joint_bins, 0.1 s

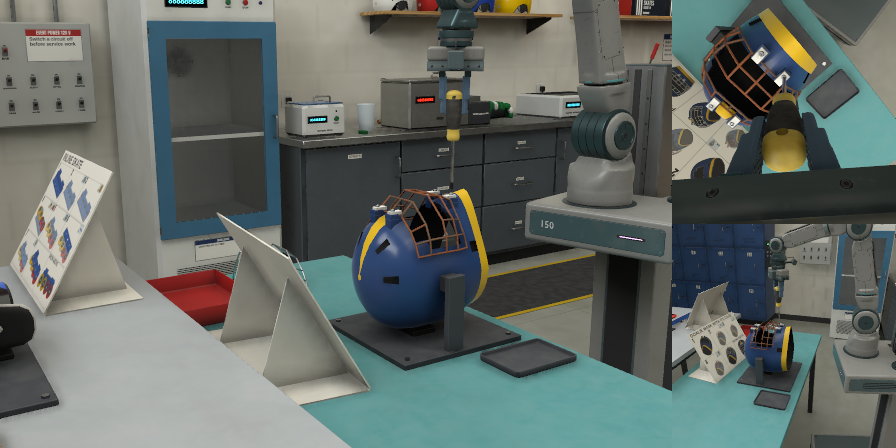R joints 13 5 -4 104 0 71 125, 457 -126 1221, 0 -1 -100, -61 79 -1, 31. Torso joints 596. Base. Camera 1719 822 1331, -68 -70 -22, -71 70 -1

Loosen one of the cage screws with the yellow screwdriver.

126 129 126 127 128 129 168 50 128 128 128 128
